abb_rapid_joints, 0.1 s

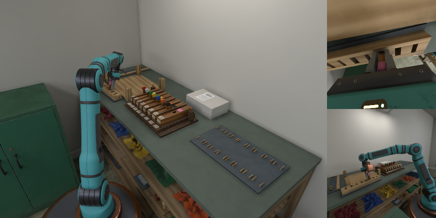R joints -55 18 83 15 93 -133, 428 632 921, -33 -4 -94, 12 -99 0, 22. Base. Camera -12 -847 1610, 45 73 -51, 85 -53 -1
MoveAbsJ [-55.5,18.0,82.5,14.5,92.5,-132.5], vmax, fine, tool0;
g_MoveTo 21.8;
Set_base [0.0,0.0,0.0];

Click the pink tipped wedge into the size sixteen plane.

MoveAbsJ [-56.9,16.1,84.4,11.4,88.8,-131.2], vmax, fine, tool0;
g_MoveTo 30.8;
